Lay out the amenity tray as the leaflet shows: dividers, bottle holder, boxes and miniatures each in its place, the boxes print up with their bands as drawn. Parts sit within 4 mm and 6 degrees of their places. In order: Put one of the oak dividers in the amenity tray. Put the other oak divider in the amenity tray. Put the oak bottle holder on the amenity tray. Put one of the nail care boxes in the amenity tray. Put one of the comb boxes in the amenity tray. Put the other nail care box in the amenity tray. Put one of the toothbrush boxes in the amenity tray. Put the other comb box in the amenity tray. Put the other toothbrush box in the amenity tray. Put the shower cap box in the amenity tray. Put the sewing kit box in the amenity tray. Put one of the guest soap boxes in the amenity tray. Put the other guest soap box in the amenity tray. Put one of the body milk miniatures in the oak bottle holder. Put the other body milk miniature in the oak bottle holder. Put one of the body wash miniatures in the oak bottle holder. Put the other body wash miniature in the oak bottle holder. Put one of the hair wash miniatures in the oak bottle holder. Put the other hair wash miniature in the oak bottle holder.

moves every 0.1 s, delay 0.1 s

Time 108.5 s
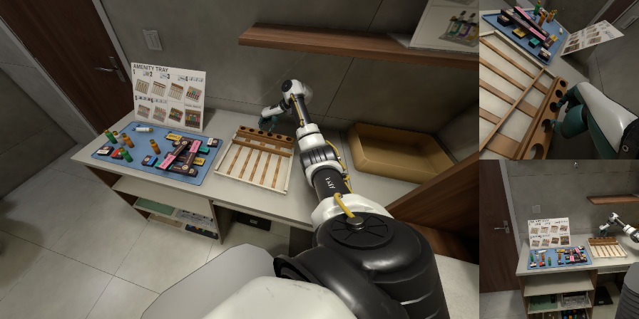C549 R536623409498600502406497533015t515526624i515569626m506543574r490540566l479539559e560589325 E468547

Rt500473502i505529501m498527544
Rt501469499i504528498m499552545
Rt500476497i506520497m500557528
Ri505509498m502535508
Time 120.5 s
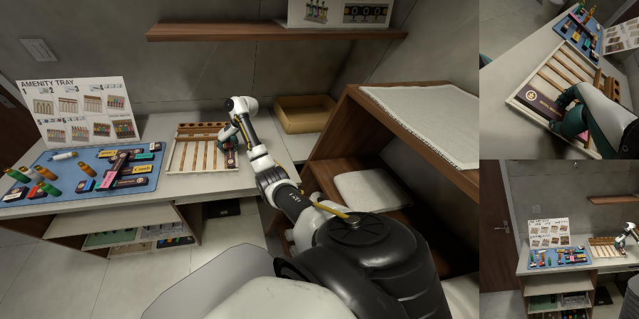C549 R492634382516599498402516488033t516524625i522572627m503571627r490540566l478539560e528606317 E468547

Rt499490500i501506499m502506499
Rt499491499i501502498m503503498
Rt499494499i501498499m503499499
R500495498t500501500
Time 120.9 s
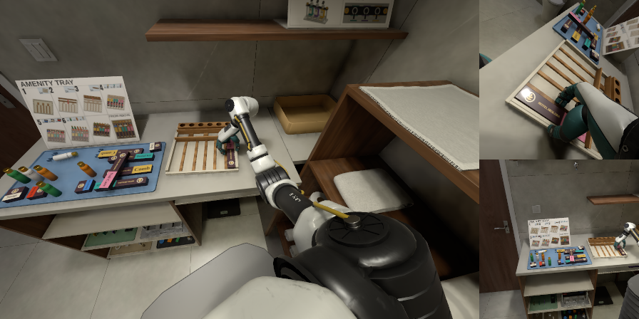C549 R492634382516599498402516488048t515513624i523577625m506576626r490540566l478539560e529606317 E468547

R499488498t500505500m501498499
R498477499500502500500t501510500i500498500m500497499r500500498l501500499
R497465501500505500500t500502500i501499500m500499500r500500499l501500500
R493455504500512501500t500505500i500497500m500498500l500500499
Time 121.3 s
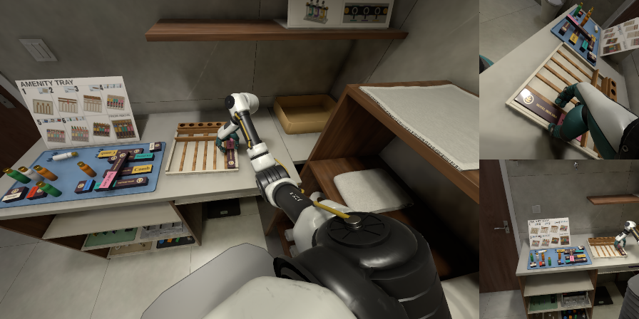C549 R491627382516599497402516491040t515520624i523575625m506574625r490540565l479539559e528604318 E468547

R489449508501521502500t500498500i501500500m500502500r500500501l500500501
R484453511501528503500i500501500
R481462513502533503500t500498500m500502500
R480475514502536503500
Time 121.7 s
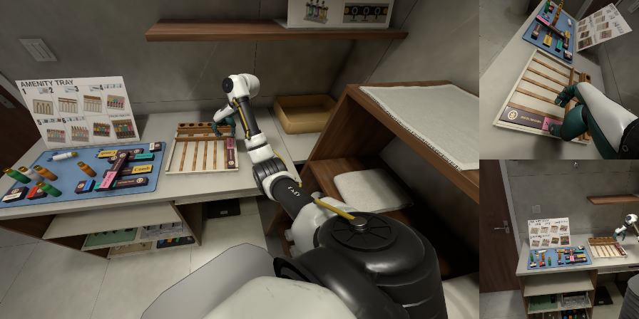C549 R486610386511599494404512525042t515518624i524575625m506576625r490540566l479539560e524599321 E468547

R480487514503537503500
R479495514503537503500
R479498513503536502500
R479498513504536501500
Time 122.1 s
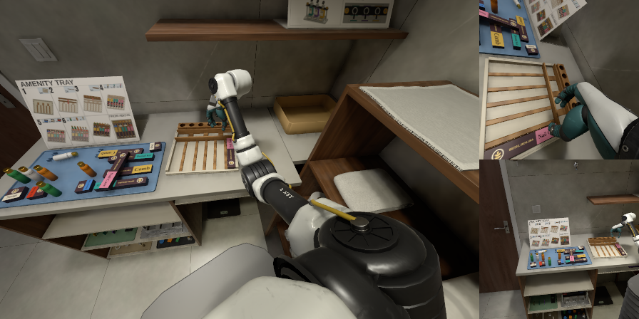C549 R477606393503600493429507570042t515518624i524575625m506576625r490540566l479539560e514600318 E468547

R480499513504537501500
R480501513504536501500
R481503512504533500500
R484509510504527499500
